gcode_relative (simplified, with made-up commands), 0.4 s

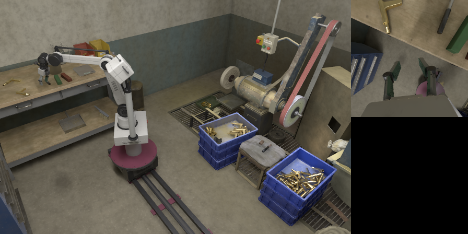R 707 -149 1023, 30 -16 -94, -47 -88 0, 53. Base. Camera -132 2024 2179, -11 -79 -60, -99 14 1

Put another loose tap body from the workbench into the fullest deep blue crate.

G91 G1 X87.1 Y-7.8 Z-12.7 A0.0 B-0.2 C1.1 S52.6
